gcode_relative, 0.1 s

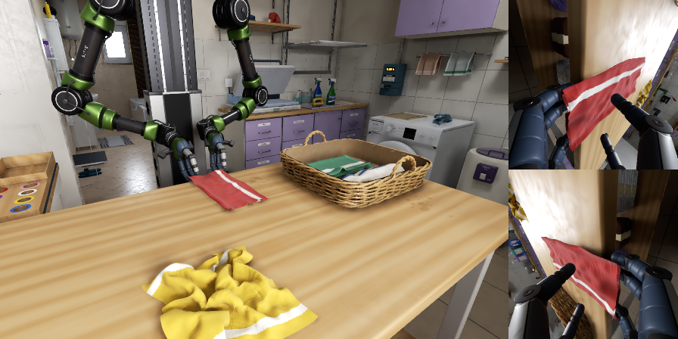R 334 -80 903, 70 14 -70, -71 0 -71, 51, tips 0 -35 146, 12 34 147, -12 34 147. L 336 27 905, 70 -14 -70, 71 -1 71, 51, tips 0 35 146, 12 -34 147, -12 -34 147. Base. Camera 1190 -361 1263, -79 49 -36, 53 85 0

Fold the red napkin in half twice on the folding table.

T1 G91 G1 X-1.2 Y0.0 Z-0.9 A0.0 B0.0 C0.0 S41.5
T1 M100 (thumb) 0.0 1.4 0.0
T1 M100 (index) 0.0 -1.8 0.0
T1 M100 (middle) 0.0 -1.4 0.0
T2 G91 G1 X-1.0 Y0.2 Z-1.1 A0.0 B0.0 C0.0 S42.3
T2 M100 (thumb) 0.0 -1.4 0.0
T2 M100 (index) 0.0 1.3 0.0
T2 M100 (middle) 0.0 1.3 0.0
